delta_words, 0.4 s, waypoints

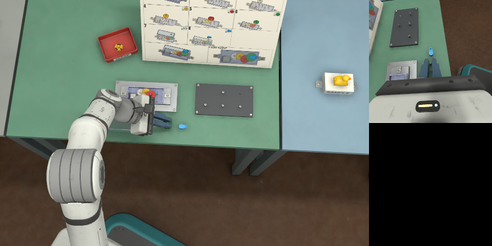R -45 1250 335, 71 70 -3, -5 1 -100, 8. Camera 1291, 1 97 26, 100 -1 0

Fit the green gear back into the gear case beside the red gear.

R left 23 up 40 away 63 close 7
